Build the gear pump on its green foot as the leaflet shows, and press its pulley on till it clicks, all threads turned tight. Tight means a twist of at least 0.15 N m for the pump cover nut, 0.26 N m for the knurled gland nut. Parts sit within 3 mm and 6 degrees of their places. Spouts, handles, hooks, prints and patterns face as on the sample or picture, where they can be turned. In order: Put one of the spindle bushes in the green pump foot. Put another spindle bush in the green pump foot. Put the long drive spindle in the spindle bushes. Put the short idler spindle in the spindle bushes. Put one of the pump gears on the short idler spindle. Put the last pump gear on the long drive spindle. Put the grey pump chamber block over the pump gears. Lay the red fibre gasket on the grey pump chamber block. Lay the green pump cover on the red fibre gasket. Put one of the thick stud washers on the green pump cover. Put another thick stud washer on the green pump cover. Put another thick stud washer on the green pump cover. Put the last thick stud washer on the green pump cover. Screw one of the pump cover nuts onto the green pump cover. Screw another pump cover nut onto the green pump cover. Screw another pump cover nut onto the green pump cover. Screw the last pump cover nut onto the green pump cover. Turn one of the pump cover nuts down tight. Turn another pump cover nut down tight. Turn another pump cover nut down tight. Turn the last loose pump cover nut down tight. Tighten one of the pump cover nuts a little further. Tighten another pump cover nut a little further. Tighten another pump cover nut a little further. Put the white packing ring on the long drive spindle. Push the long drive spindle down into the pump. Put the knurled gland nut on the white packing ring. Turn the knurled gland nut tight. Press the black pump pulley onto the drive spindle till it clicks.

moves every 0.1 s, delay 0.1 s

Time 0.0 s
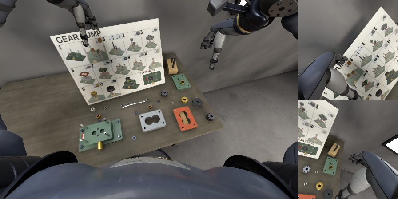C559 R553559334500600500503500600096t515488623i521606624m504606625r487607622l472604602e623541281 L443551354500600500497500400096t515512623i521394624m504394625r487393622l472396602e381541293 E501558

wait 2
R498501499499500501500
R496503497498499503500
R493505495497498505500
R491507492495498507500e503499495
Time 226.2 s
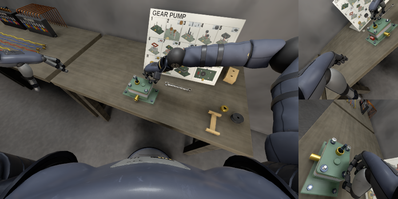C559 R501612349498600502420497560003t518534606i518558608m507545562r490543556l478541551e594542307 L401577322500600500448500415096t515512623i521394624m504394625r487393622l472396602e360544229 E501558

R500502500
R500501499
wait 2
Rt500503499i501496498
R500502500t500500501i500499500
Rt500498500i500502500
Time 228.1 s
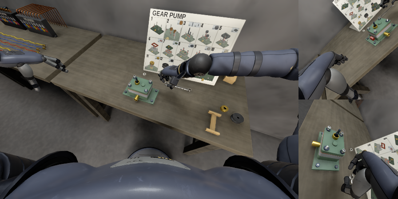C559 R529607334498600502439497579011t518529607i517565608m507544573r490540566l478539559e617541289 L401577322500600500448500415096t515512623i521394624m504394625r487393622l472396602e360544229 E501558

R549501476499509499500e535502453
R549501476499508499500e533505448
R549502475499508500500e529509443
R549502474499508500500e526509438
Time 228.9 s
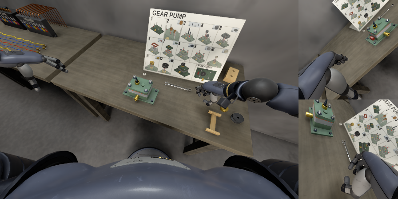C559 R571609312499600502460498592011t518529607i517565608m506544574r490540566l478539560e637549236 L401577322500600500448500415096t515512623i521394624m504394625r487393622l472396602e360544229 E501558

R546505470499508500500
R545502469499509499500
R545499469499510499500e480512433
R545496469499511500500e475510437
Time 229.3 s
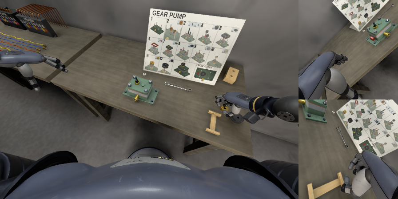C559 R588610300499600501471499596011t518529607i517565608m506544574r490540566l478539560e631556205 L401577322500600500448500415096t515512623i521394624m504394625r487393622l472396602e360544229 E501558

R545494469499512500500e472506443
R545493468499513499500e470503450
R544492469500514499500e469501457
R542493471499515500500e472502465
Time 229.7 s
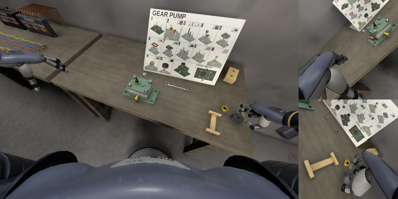C559 R610607284500600501493499600011t518529607i517565608m506544574r490540566l478539560e618557183 L401577322500600500448500415096t515512623i521394624m504394625r487393622l472396602e360544229 E501558

R537495474499516500500e476500474
R526498482499514500500e483502482
R514500491500510500500e491501492
R505501497500505500500
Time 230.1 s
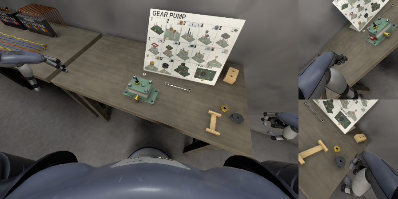C559 R619606278499600501510500600011t518529607i517565608m506544574r490540566l478539560e610558174 L401577322500600500448500415096t515512623i521394624m504394625r487393622l472396602e360544229 E501558

hold
R500500500
hold
B501500501
B507500509
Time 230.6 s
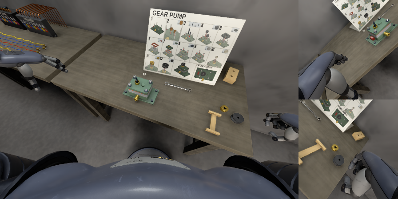C559 R620606277499600500511500599011t518529607i517565608m506544574r490540566l478539560e610558174 L401577322500600500448500415096t515512623i521394624m504394625r487393622l472396602e360544229 E501558

B519500525
R499500503 L499501502 B532501543
R499501506 B542502557
R499501506 L498502504 B548503564
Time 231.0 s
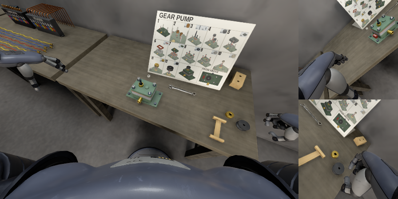C558 R619606278499600501511499599011t518529607i517565608m506544574r490540566l478539560e611558181 L401576322500600500448500415096t515512623i521394624m504394625r487393622l472396602e360544229 E501558

B549503565
B547503561
B540502552
B530501539
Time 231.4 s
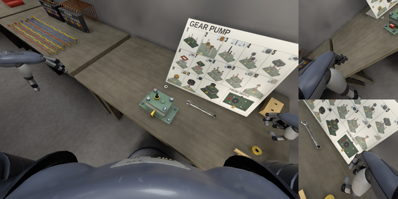C559 R619606278499600500511500599011t518529607i517565608m506544574r490540566l478539560e611558178 L400577321500600500448500415096t515512623i521394624m504394625r487393622l472396602e360544228 E501558

L501499499 B517501522
R501499496 B505500509
L502498496 B496500505
B491500510
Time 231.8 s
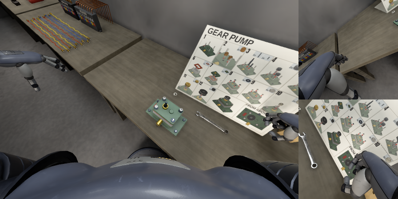C559 R620606277499600500511500599011t518529607i517565608m506544574r490540566l478539560e610558173 L401577321500600500448500415096t515512623i521394624m504394625r487393622l472396602e360544228 E501558

R500499498 L500500499 B486500518
B482500525
R499500500 L499500499 B478500531
B474500537
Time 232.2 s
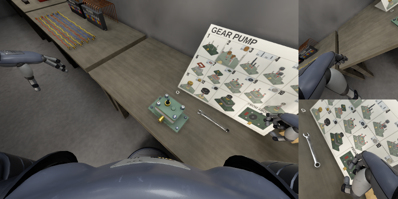C559 R620606277499600500511500599011t518529607i517565608m506544574r490540566l478539560e610558174 L401577321500600500448500415096t515512623i521394624m504394625r487393622l472396602e360544228 E501558

B470499543
B466499549
R500499500 L499500499 B462498553
B458498557
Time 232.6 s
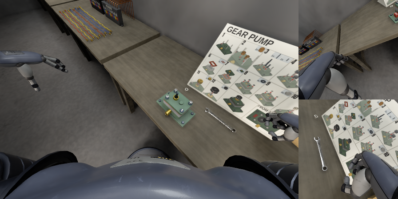C559 R619606278499600500511500599011t518529607i517565608m506544574r490540566l478539560e610558174 L401577321500600500448500415096t515512623i521394624m504394625r487393622l472396602e360544228 E501558

R500500500 B455498562
R500500499 B452497566
B449497571
L500499499 B446496574
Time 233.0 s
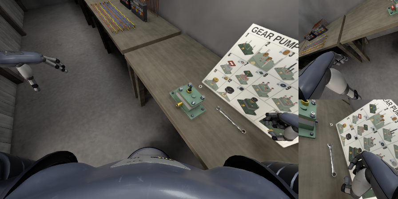C559 R619606278499600500511500599011t518529607i517565608m506544574r490540566l478539560e612558174 L400577321500600500448500415096t515512623i521394624m504394625r487393622l472396602e360544222 E501558

B444496577
B442495580
B440495580
B439495581
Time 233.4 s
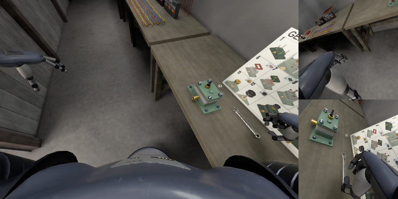C559 R619606278500600500511500599011t518529607i517565608m506544574r490540566l478539560e611558174 L400577321500600500448500415096t515512623i521394624m504394625r487393622l472396602e360544228 E501558

R501501500 B438495582
B437495584
B437495585
B437494585
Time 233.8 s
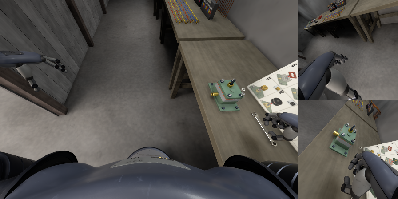C559 R619606278500600500511500599011t518529607i517565608m506544574r490540566l478539560e612558175 L400577321500600500448500415096t515512623i521394624m504394625r487393622l472396602e360544220 E501558

B438494584
B438495581
B439495579
B441495579
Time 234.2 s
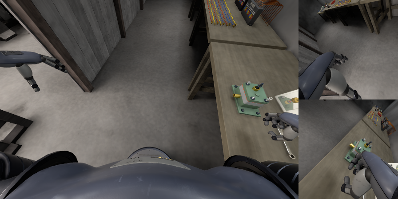C559 R619606278500600500511500599011t518529607i517565608m506544574r490540566l478539560e612558175 L400577321500600500448500415096t515512623i521394624m504394625r487393622l472396602e360544221 E501558

B443495578
B444495573
B446495570
B449496566
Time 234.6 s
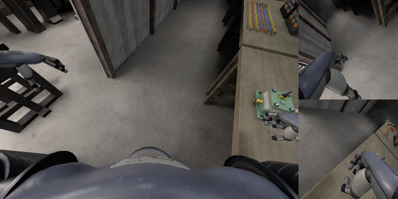C559 R619606278500600500511500599011t518529607i517565608m506544574r490540566l478539560e612558175 L400577321500600500448500415096t515512623i521394624m504394625r487393622l472396602e360544222 E501558

B452496562
R501500500 B456496559
B459497554
L501500501 B462497547
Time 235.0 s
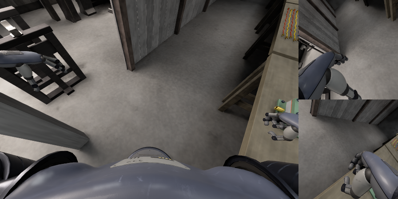C559 R619606278499600500511500599011t518529607i517565608m506544574r490540566l478539560e611558175 L400577321500600500448500415096t515512623i521394624m504394625r487393622l472396602e360544229 E501558

B466498541
L501500501 B470498536
B474498530
R501501501 B479499524
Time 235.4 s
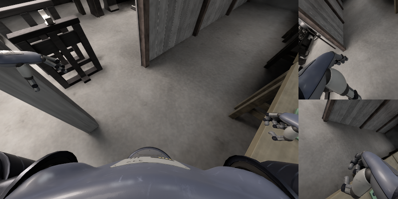C559 R619606278499600500511500599011t518529607i517565608m506544574r490540566l478539560e611558175 L401577322500600500448500415096t515512623i521394624m504394625r487393622l472396602e360544226 E501558

B484499517
R501501500 L502500502 B488499513
B492499510
hold
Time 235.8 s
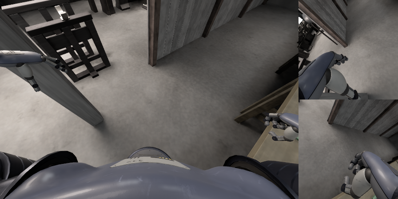C559 R619606278499600500511500599011t518529607i517565608m506544574r490540566l478539560e610558174 L401577322500600500448500415096t515512623i521394624m504394625r487393622l472396602e360544229 E501558

B499499502
B499499504
B498499506
R500499499 B497499506
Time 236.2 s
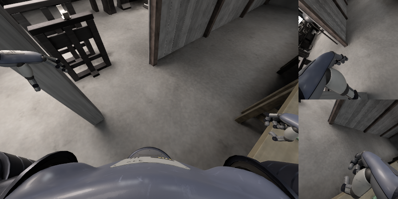C559 R619606277499600500511500599011t518529607i517565608m506544574r490540566l478539560e610558174 L401577322500600500448500415096t515512623i521394624m504394625r487393622l472396602e360544228 E501558

B496499506
B495499506
B494499507
B494499508
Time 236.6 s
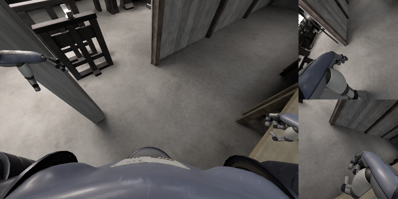C559 R620606278499600500511500599011t518529607i517565608m506544574r490540566l478539560e610558174 L401577322500600500448500415096t515512623i521394624m504394625r487393622l472396602e360544228 E501558

B493499508
B492499509
B491499510
B491499510
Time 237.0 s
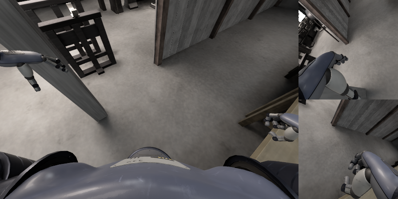C559 R620606277499600500511500599011t518529607i517565608m506544574r490540566l478539560e610558174 L401577322500600500448500415096t515512623i521394624m504394625r487393622l472396602e360544228 E501558

B491499510
B490499511
B490499512
B490499512
